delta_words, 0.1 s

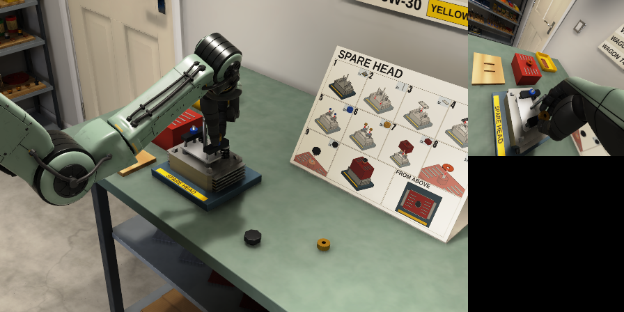R -42 645 1123, 0 100 0, 7 0 100, 18, tips 20 39 148, 31 76 150, 8 76 149, -13 48 77. Base. Camera 785, 0 53 85, 100 0 0

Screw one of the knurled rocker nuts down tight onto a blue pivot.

R left 2 up 1 away 1 cw 17 close 16t502521493i498490496m499490496r500500496 B500500500
